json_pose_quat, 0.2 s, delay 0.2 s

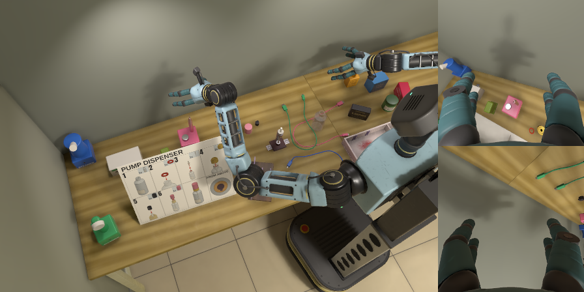R 517 -176 212, 75 31 -59, -44 89 -9, 112, tips 19 -66 131, 19 66 131, -19 66 131, -19 -66 131. L 638 451 333, 74 24 -63, 17 -97 -17, 112, tips 19 66 131, 19 -66 131, -19 -66 131, -19 66 131. Base. Camera -139 738 1472, 41 -21 -89, -50 -86 -3
{"right": {"position": [0.517, -0.176, 0.212], "rotation": [0.450, -0.225, 0.862, 0.063], "gripper": 0.112, "thumb": [0.019, -0.066, 0.131], "index": [0.019, 0.066, 0.131], "middle": [-0.019, 0.066, 0.131], "ring": [-0.019, -0.066, 0.131]}, "left": {"position": [0.638, 0.451, 0.333], "rotation": [0.114, -0.902, -0.042, -0.414], "gripper": 0.112, "thumb": [0.019, 0.066, 0.131], "index": [0.019, -0.066, 0.131], "middle": [-0.019, -0.066, 0.131], "ring": [-0.019, 0.066, 0.131]}, "base": [0.000, 0.000, 0.000]}

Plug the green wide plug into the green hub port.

{"right": {"position": [0.479, -0.202, 0.175], "rotation": [0.340, -0.142, 0.929, 0.039]}, "left": {"position": [0.638, 0.451, 0.332], "thumb": [0.019, 0.065, 0.131], "ring": [-0.019, 0.065, 0.131]}}
